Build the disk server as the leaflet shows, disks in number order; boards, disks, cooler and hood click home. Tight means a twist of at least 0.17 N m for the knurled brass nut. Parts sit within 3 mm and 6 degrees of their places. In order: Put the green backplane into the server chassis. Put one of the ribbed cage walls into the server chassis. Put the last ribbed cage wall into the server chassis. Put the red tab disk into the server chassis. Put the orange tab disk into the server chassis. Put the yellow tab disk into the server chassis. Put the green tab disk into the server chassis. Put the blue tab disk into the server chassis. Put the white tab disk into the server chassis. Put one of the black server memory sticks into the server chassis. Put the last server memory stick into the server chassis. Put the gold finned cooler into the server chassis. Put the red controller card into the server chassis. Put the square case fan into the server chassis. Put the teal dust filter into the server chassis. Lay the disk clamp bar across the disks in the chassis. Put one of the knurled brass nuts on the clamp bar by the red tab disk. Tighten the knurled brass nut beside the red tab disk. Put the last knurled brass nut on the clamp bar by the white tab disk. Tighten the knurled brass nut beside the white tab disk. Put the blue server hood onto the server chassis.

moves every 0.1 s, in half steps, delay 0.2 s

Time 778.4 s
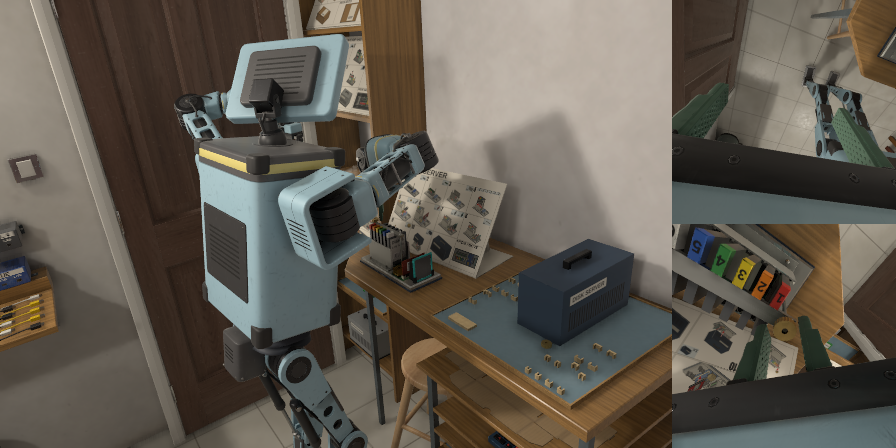C523 R517668636499600500401499513030e544596566 L449621681501600499561499420110e373567665

R500500500500394500500
R500500500500394500500
R500500500500394500500e502504499
R500500500500394500500
R500500500500394500500
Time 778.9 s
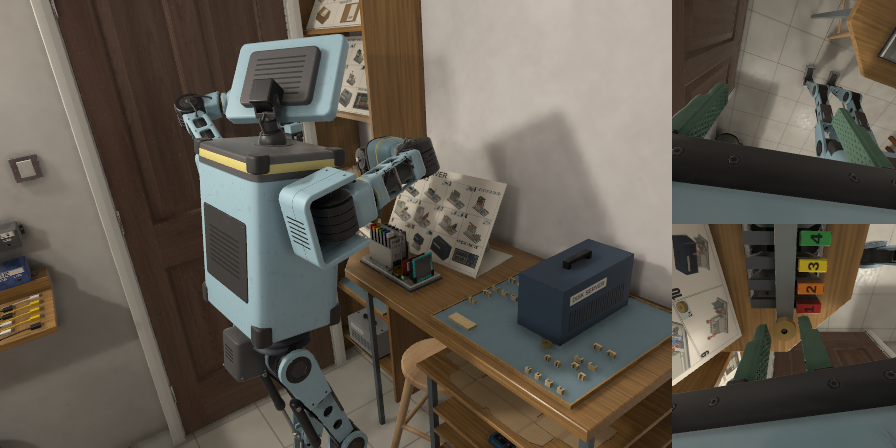C523 R517668636500600500436500423030e545599566 L449621681501600499561499420110e373567665

R500500500502394499500
R500500500502394501500
R500500500500394500500
R501500502500394500500
R498500501500394500500
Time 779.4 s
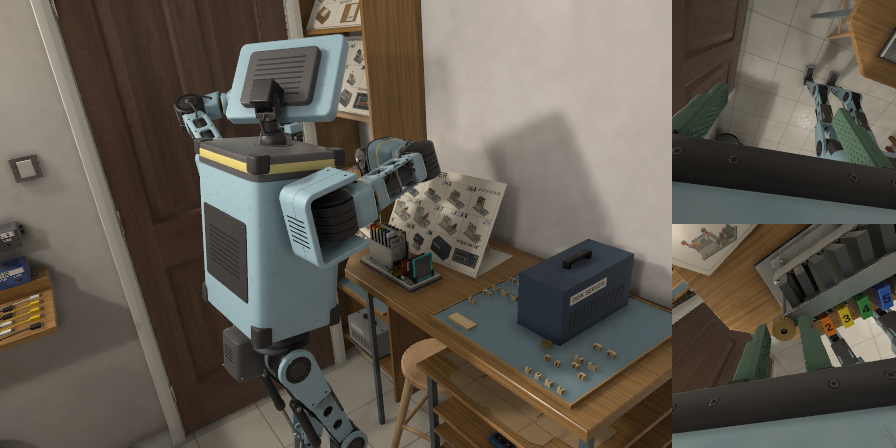C523 R517668636500600501531501405030e546601565 L449621681501600499561499420110e373567666

R500500500500394500500
R500500500502394499500
R500500500502394499500e499498498
R500500500500416500500
R500500500500460500500
